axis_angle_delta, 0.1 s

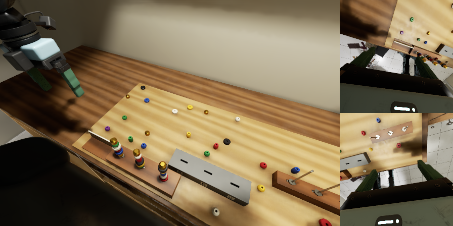R 382 -272 1010, -1 0 -100, -2 -100 0, 110. L 350 434 1026, 2 -9 -100, 13 -99 9, 110. Base. Camera 199 36 1269, 61 30 -74, 45 -90 0

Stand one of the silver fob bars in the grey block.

right position: 0.0 0.0 0.0
left position: 1.0 -0.6 -0.8; rotation: 0.33 0.17 -0.93 2.7
base: 0.0 0.0 0.0
